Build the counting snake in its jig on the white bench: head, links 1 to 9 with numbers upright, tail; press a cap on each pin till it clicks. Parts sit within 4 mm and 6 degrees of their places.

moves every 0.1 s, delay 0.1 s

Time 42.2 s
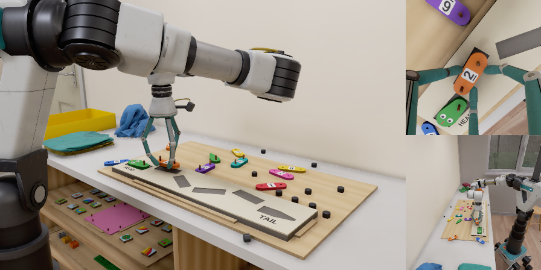C515 R472587502500600500446500416040t500473700i523513699m478513699e539518445

R500509499
R500509499
R499507499
R499505499
hold
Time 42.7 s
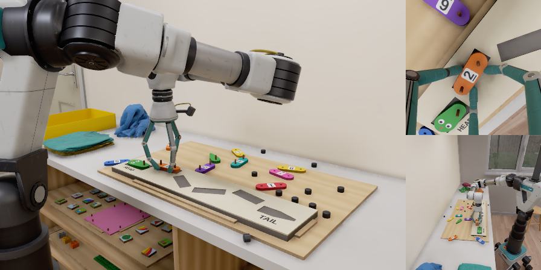C515 R472590502500600500446500416040t500473700i523513699m478513699e539519445

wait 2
R499501499t500503499i498497499m501498499
Rt500499500i500500501m500500501
Ri501501500m499500500
Rt500498500i502501500m498501500
R499500500t500498500i503502500m497502500
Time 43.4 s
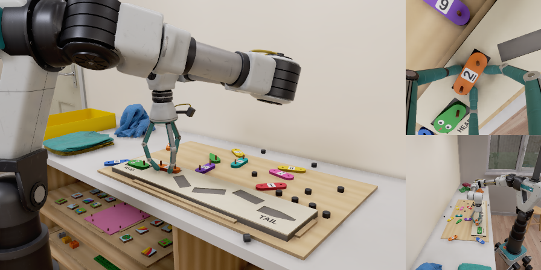C515 R472591502500600500446500416041t500471700i523514699m478513699e539519445

R499499499t500497500i503502500m497502500
R499493499t500491500i509505500m490505500
R499487499t500487500i513507500m486507500
R499481500t500491500i509505500m490505500
R499479499t500498500i503501500m497502500
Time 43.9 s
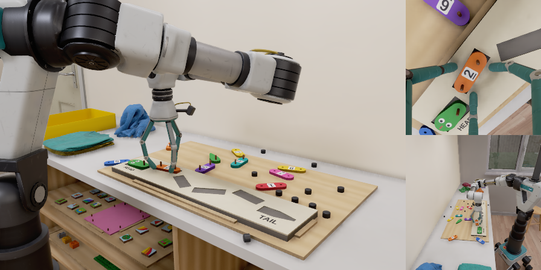C515 R472589502500600500446500416066t500460700i534520699m466520699e539519445

R499484499
Rt500502500
Rm501499500
hold
hold
R505494497500498500500t500494500i505503500m495503500
